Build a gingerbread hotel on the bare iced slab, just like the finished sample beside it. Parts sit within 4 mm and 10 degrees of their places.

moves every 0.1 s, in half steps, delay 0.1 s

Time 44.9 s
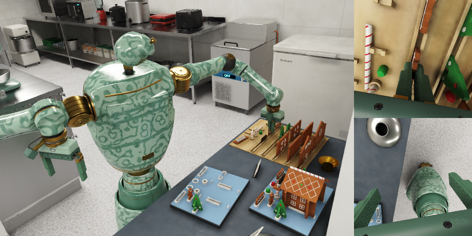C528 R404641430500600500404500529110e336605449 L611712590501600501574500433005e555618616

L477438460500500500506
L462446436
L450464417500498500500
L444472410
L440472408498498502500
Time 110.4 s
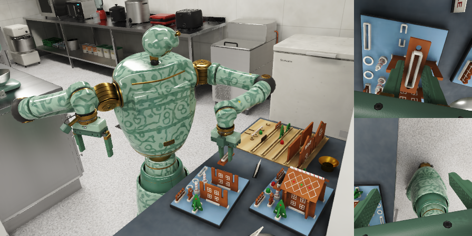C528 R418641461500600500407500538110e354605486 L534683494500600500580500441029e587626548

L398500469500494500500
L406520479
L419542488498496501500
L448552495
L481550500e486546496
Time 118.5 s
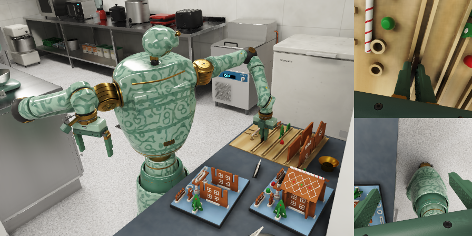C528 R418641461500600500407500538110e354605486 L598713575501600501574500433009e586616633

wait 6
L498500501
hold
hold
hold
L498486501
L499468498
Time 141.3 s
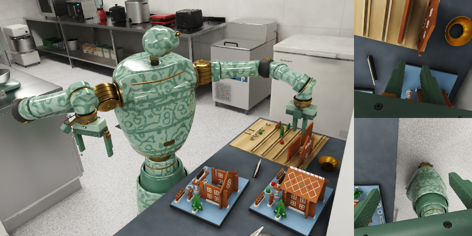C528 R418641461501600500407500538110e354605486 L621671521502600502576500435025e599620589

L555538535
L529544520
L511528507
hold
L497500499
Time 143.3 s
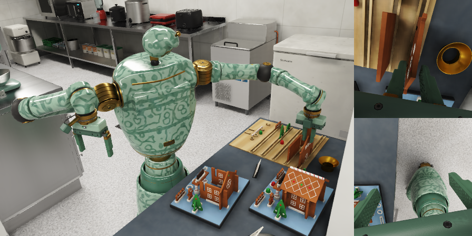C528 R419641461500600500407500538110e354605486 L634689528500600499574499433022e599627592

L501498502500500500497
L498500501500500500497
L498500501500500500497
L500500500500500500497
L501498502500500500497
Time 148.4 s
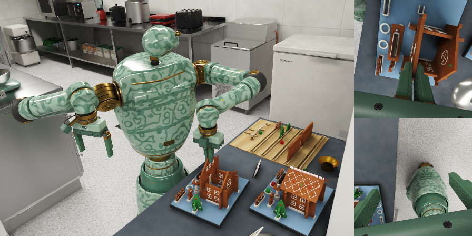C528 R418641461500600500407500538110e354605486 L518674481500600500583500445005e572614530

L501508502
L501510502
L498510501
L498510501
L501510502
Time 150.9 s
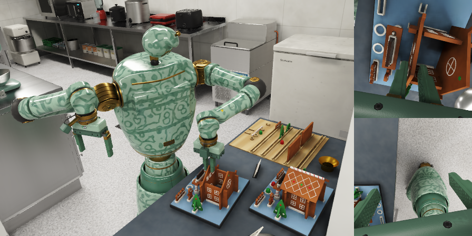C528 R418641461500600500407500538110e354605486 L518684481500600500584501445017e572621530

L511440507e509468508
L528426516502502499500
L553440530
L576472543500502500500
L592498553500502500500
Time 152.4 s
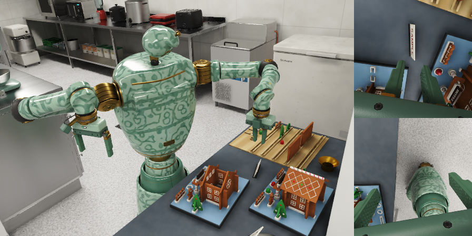C528 R418641461501600500407500538110e354605486 L578677515500600500579500438026e599620582

L592514553502504499500
L594514553
L591514551499504498500
L594514553
L594512553499504498500
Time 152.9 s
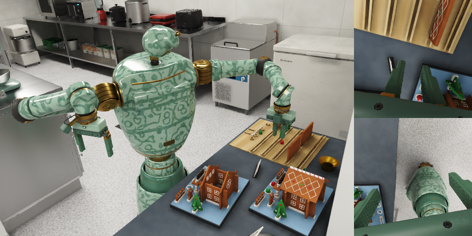C528 R418641461501600500407500538110e354605486 L603681529500600500576500435026e599622600

L592518553
L586528549500502500500
L569536539
L541544523
L516536510
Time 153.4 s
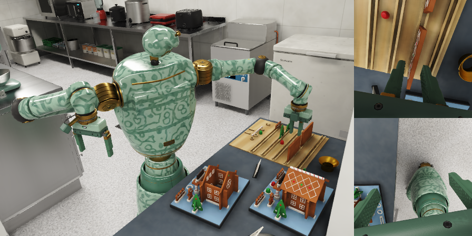C528 R419641461500600500407500538110e354605486 L625688542499600500575501434026e597623607

L503518503
hold
hold
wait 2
L499498498
hold
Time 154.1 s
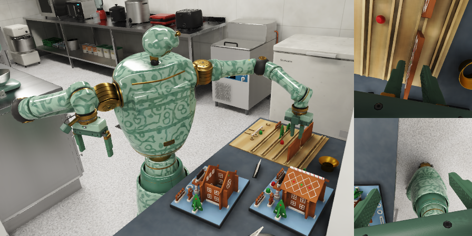C528 R419641461500600500407500538110e354605486 L626692542500600500575500434026e597624607

L497500499
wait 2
L500498500
L500500500
L502510499499502498500
L504524499
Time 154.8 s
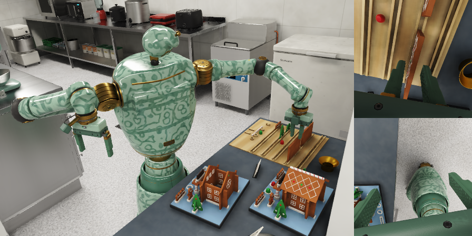C528 R419641461500600500407500538110e354605486 L626692542500600500575500434026e597624607

L501532497
L500534500
L500528500
L500518500
L500508500
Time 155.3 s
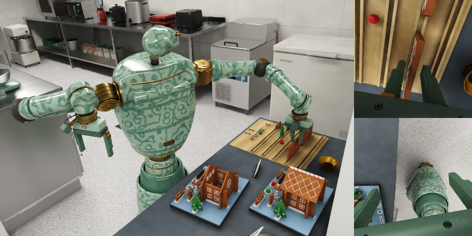C528 R419641461500600500407500538110e354605486 L626700541501600500574500433026e597626605

hold
hold
L501498502500500500495
hold
L500498500498500501495
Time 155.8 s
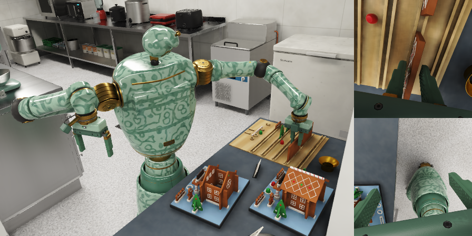C528 R418641461500600500407500538110e354605486 L626701541501600500574500433021e597626605

hold
L498500501500500500495
hold
L500500500500500500497
hold
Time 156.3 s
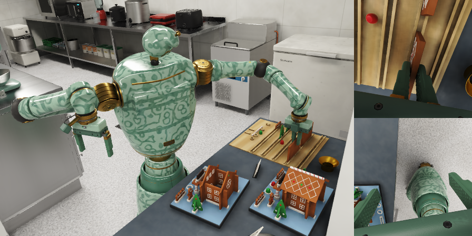C528 R419641461500600500407500538110e354605486 L626701541501600500574499433011e597626605

L501498502500500500497
hold
hold
hold
L498484501
L495466497
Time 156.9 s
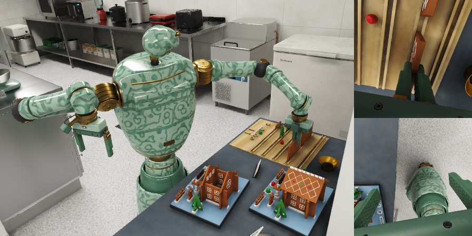C528 R419641461500600500407500538110e354605486 L627701542501600500574500433007e597626605

L479448486499496503500
L458440473500490506500
L435446459500480513500
L417460448499474517500e505490475
L409468444498470520500
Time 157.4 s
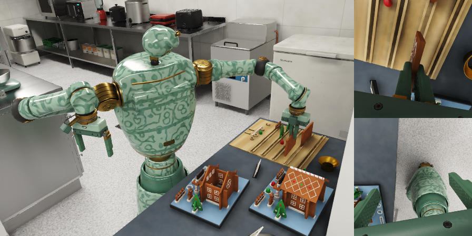C528 R418641461500600500407500538110e354605486 L618688536496600499580503440007e598624605

L408468447498468521500
L409470451496468522500
L411470450496468522500
L414472451498468521500
L420472452498468521500
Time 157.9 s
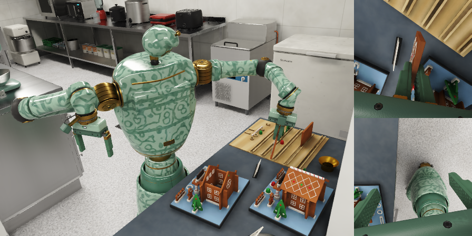C528 R419641461500600500407500538110e354605486 L594680522479597493592517464007e599622598

L423472453496468522500
L425472454496468520500e502492479
L427474454496468520500
L429474453496470522500
L431474452496470522500
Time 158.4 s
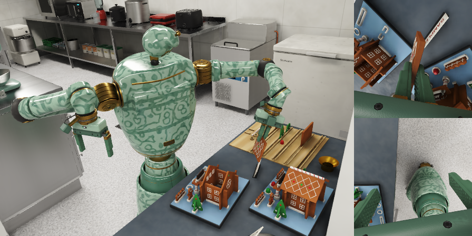C528 R418641461500600500407500538110e354605486 L573673509465592482594534492007e599621591

L433474454496468520500
L435474453498468520500
L437476453498468520500
L439476452496468520500
L440476454496468520500
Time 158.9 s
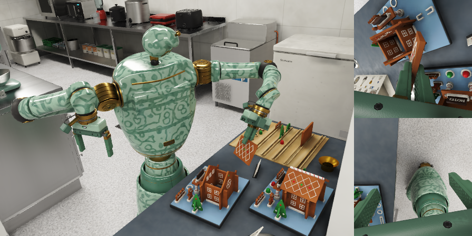C528 R418641461500600500407500538110e354605486 L555667496455584468584551518007e599622583

L442476455496468520500
L442476455496468520500e497494471
L443482457496468520500e494494468
L443490457496468520500e494500466
L441506460496468520500
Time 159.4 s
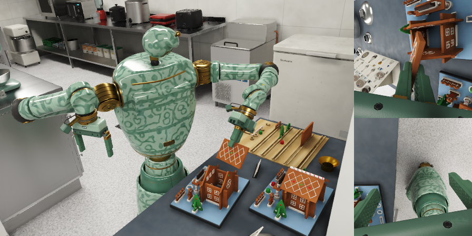C528 R419641461500600500407500538110e354605486 L539661483453574452564566539007e598621575

L440526462496470520500
L437546465495470518500
L437564471497474516500
L453562483497482511500
L475550493498490507500
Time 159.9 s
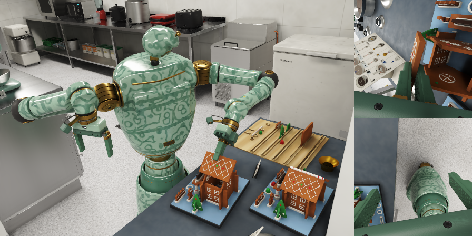C528 R418641461500600500407500538110e354605486 L523670473456564437539577551007e594629563

L489528499
hold
L501502502
hold
hold
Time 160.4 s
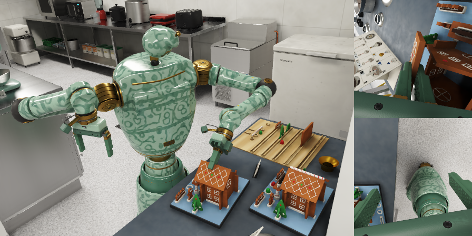C528 R418641461500600500407500538110e354605486 L519677472457562435534578552007e592635561

L503502501
L505506503499500498500
L505508503
L503508503497500499500
L503508503
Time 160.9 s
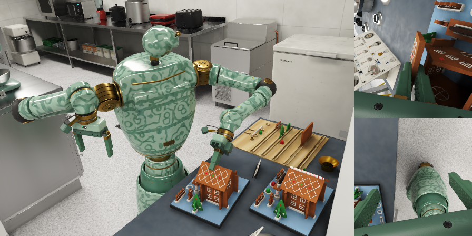C528 R418641461500600500407500538110e354605486 L520678473457562435535578552007e592636562

L503508503
L503508503
L504510505
L502510506
L501508504
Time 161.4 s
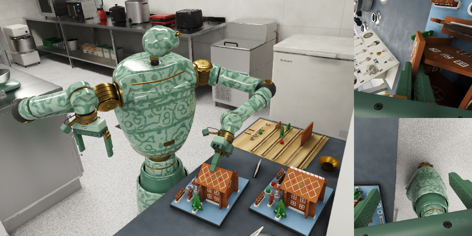C528 R418641461500600500407500538110e354605486 L521681473457562434535578551007e592638563

hold
hold
L501500502500500500511
hold
L500500500
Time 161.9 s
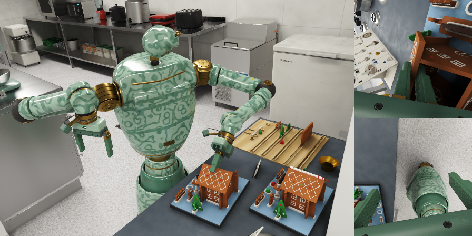C528 R418641461500600500407500538110e354605486 L521682474457562434535579551009e592638564

hold
L505490509
L517476526
L525456538501504497500
L531436545506512494500
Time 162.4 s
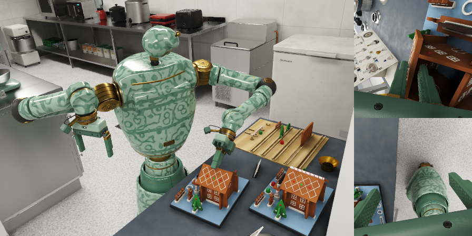C528 R418641461500600500407500538110e354605486 L524679477457562434535578551018e594637566

L534440548512520490500
L536466556515526487500
L535492560517530486500
L536504562519532486500
L536508562519534486504
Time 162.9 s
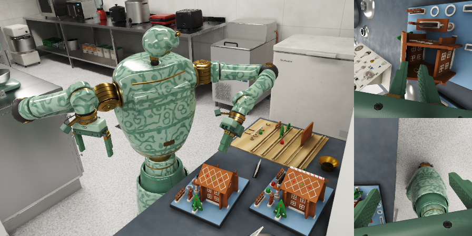C528 R418641461500600500407500538110e354605486 L532669490453572449551569551018e598623578

L537510564519534486500
L539510565518534484504
L543510564518532484500
L547510563518532484500
L549510562518532484500
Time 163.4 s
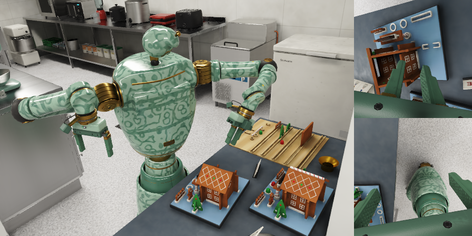C528 R418641461500600500407500538110e354605486 L544672508453586478576551540026e599620586

L553510563518532484500
L557510562518532484500e499486511
L559510561520532483500
L563508560520532483500
L566510557518534484500
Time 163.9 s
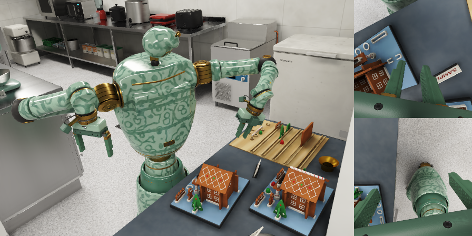C528 R418641461500600500407500538110e354606486 L559675525464593505591534522026e599617591

L567510555518532484500
L571508553520532483500
L575508552520532483500
L578508549518532484500
L581508546518532484500
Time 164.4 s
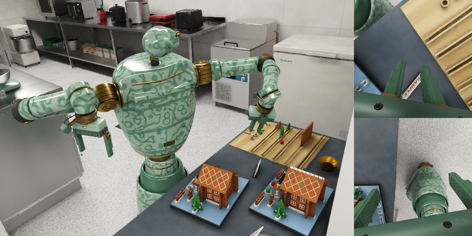C528 R418641461500600500407500538110e354606486 L576677538481594527598520501026e599617594

L583508543518532484500
L585508538518534484500
L587506536518534484500
L590506533517532482500
L593508530517532482500
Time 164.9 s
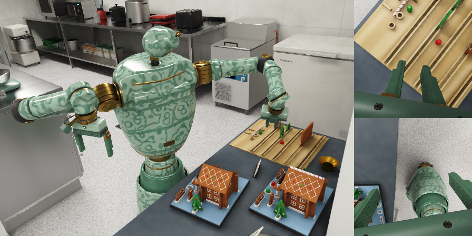C528 R418641461500600500407500538110e354606486 L600679550507589545595507471026e599618596

L594508525517532482500
L597506522517532482500
L598506520518532484500
L602510517518532484500
L600520513516532483500e500514494
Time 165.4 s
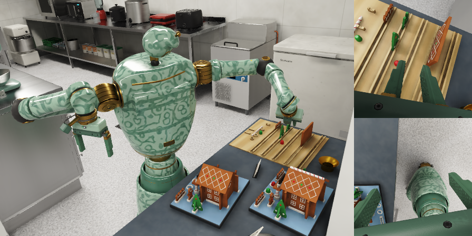C528 R418641461500600500407500538110e354606486 L626681556533578553584501446026e599621597

L585532509512526486500e500516492
L554542504508516491500
L523538501503508495500
L508518500
hold
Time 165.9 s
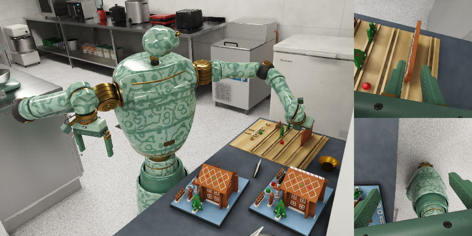C528 R419641461500600500407500538110e354605486 L641690558547571553575500433026e599625595

hold
hold
L499516503
L499534503
L499544503
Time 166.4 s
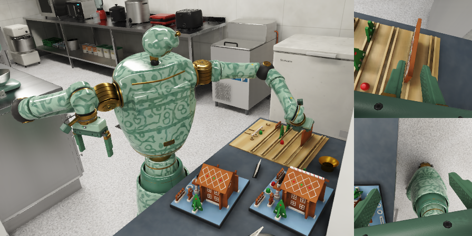C528 R418641461500600500407500538110e354605486 L641692558548571552574499433026e599626595

L498544501
L498536501
L500524500
L500512500
hold
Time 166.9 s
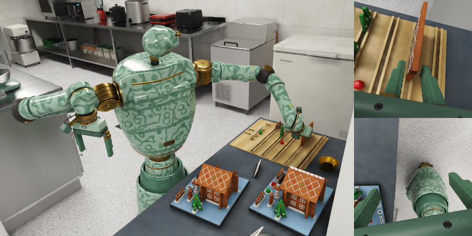C528 R419641461500600500407500538110e354605486 L641702558548570552574499433026e599630592

hold
L500498500500500500495
hold
L500500500500500500495
hold
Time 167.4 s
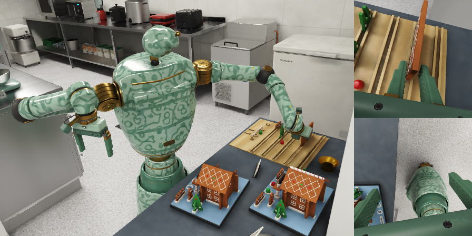C528 R419641461500600500407500538110e354605486 L641702558548570552574499433021e599630591

L499498503500500500495
hold
L500498500500500500497
L500500500
L500500500500500500497
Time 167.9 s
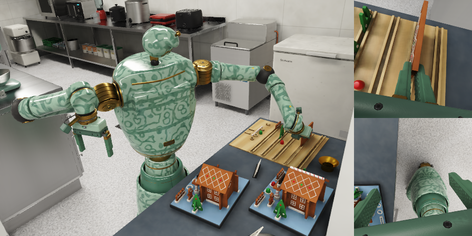C528 R418641461500600500407500538110e354605486 L641702558548570552574499433008e599630592

hold
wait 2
L500488500
L500472500
L501454502
L501440502
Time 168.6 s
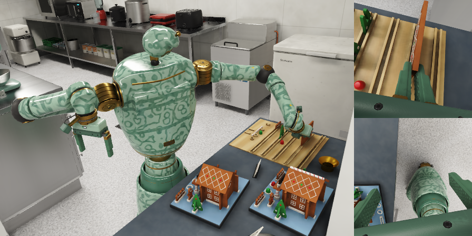C528 R419641461500600500407500538110e354605486 L641700558548570552574499433007e599629592

L500428500
L500422500
L500434500
L500454500
L501476502
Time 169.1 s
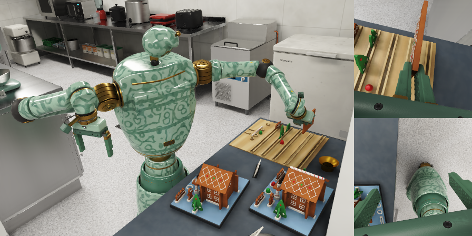C528 R418641461500600500407500538110e354605486 L641682558548571552574499433007e599623597

hold
L500498500
hold
B499500500
B492499495
B479497487
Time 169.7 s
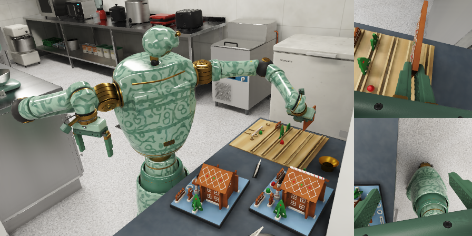C528 R418641461500600500407500538110e354605486 L641679558548571552574499433007e599623598

B464496478
B452495472
B444495468
B443494467
B445494467
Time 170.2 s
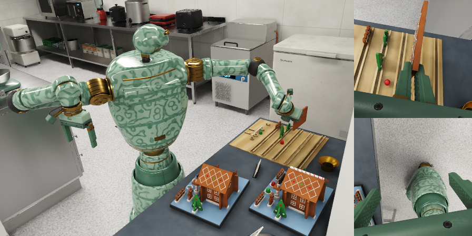C528 R397641482500600500411500546110e335605512 L627678560552571548569499427007e589623603

B453495472
B464497478
B479498487
hold
hold
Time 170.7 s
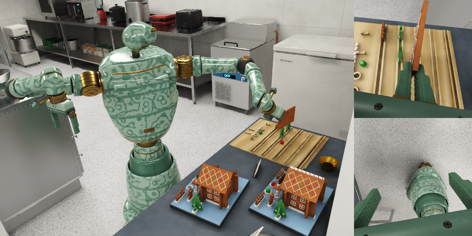C528 R376640508501600500416501554110e317605543 L613678564556571543561499421007e578623610

hold
hold
hold
hold
hold
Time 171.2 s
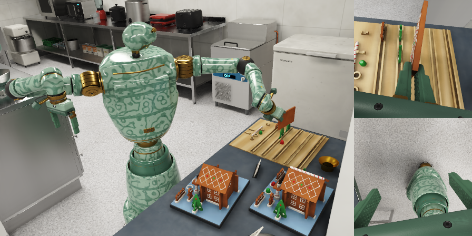C528 R377641507501600500416500554110e317605543 L613678563556571543561499421007e578623610

L498476492502502499500
L495452478504506500500
L487450448513516500500
L480460422521524501500
L474468410525528501500
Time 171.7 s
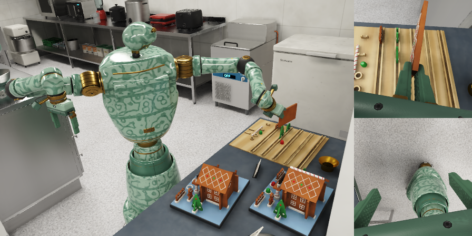C528 R377641507500600500416500554110e317605543 L612671558558569543557503418007e578621605

L468474413525530501500e477484417
L462478418525530501500e472476415
L459478420525530501500e467466423
L457478425524530499500e464472426
L453478427522530500500e462480432
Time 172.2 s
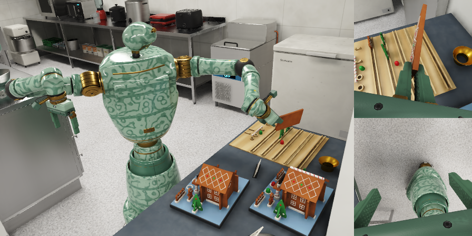C528 R377641507500600500416500554110e317605543 L603664534569559541533525409007e571616582

L451482431523530501500e461484437
L448482430525530501500e455484440
L442488431525530501500e454496443
L436496434523530501500e454502445
L433500436523530501500e447496446
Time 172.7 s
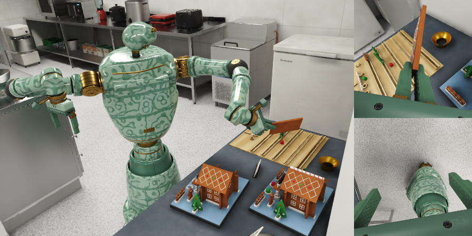C528 R377641507500600500416500554110e317605543 L589660515580551533507546411007e559612565

L428498436523530501500e445498450
L419498439525530501500e443510451
L411500442524530499500e437504452
L407498447522528500500e431496454
L401498452521526501500
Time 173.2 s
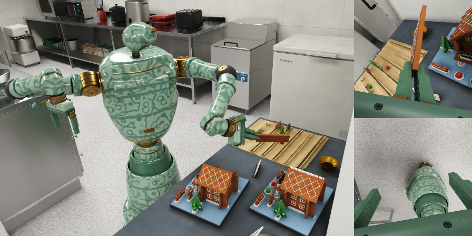C528 R377641507500600500416500554110e317605543 L568660497587546520483565426007e544612551

L395508462519524502500
L396516473516520501500
L397526484513516500500
L395534493512514501500
L399540505507510501500
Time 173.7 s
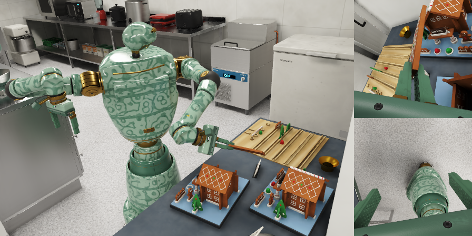C528 R377641507500600500416500554110e317605543 L540663488590543510469576443007e524614541

L413546514504506500500
L444552513
L475550508
L494532505
L499510503
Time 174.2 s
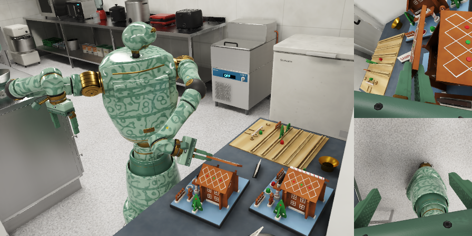C528 R376641507500600500416500554110e317605543 L521675489590543507466579448007e511621538

hold
hold
hold
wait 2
L503498501
hold
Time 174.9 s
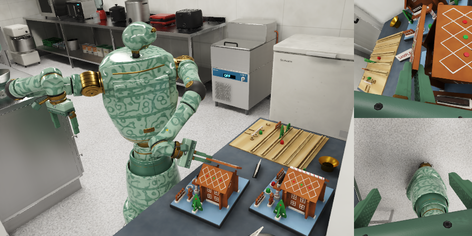C528 R377641507501600500416500554110e317605543 L521678490590543507466579448007e510622538

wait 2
L498498501
L498500501499502498500
L496502502
L496502502496502497500
L496502502496504497500
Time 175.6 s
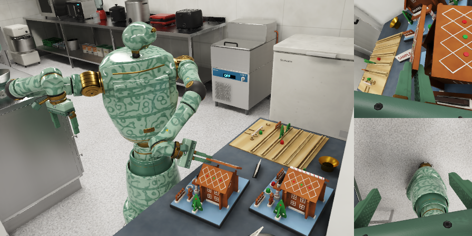C528 R377641507500600500416500554110e317605543 L521678490590543506466579448007e511622538

hold
L498500501499502498500
L497502499499502498500
L496502500499504498500
L496502502
